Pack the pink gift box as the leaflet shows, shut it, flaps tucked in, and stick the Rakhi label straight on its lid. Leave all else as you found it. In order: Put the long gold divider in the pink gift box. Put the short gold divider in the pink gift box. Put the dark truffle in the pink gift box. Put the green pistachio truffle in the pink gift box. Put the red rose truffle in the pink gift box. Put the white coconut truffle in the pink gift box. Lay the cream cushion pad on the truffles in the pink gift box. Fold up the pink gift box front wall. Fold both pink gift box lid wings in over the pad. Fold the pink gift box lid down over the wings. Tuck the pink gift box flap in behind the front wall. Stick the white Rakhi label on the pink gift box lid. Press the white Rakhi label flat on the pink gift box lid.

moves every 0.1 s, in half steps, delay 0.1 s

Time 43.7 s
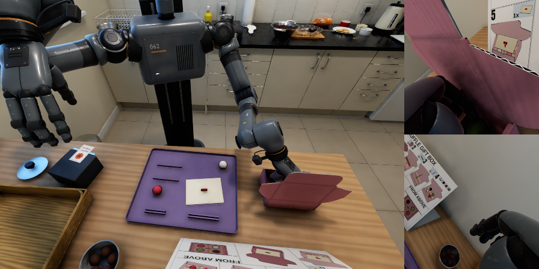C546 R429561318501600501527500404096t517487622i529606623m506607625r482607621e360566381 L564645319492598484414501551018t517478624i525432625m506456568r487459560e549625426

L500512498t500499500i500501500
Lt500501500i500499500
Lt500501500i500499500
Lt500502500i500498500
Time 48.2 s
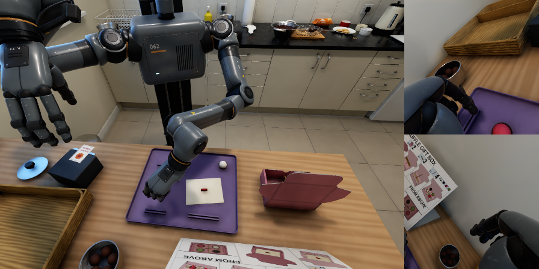C546 R429561318501600501527500404096t517487622i529606623m506607625r482607621e360566381 L465638318486598511565501576031t517486624i526421625m506456575r487460566e536609404

L484520516
L477532521
L477540521
L488540514
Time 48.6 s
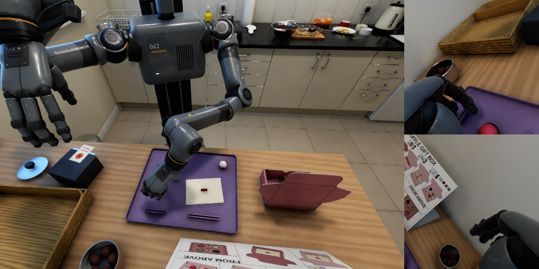C546 R429561318501600501527500404096t517487622i529606623m506607625r482607621e360566381 L461643321486598511565501576031t517486624i526421625m506456575r487460566e535612405

L499532504e506502503
L500518500e508494497
hold
hold
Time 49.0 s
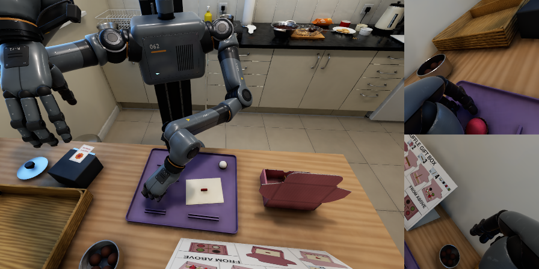C546 R429561318501600501527500404096t517487622i529606623m506607625r482607621e360566381 L460649323486598511565501576031t517486624i526421625m506456575r487460566e536613407

Lt500496500i500504500
Lt500491500i499509500
Lt500488500i499512500
Lt500489500i499511500
Lt500495500
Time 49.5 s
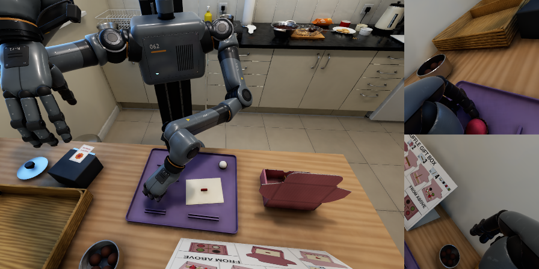C546 R429561318501600501527500404096t517487622i529606623m506607625r482607621e360566381 L460649322486598511565501576018t517478624i526430625m506456575r487460566e536613407

Lt501499499i500504498
Lt501498499i500505498m500500497r500500498
Lt501497499r500500497
Lt501493499i500506499m500500497
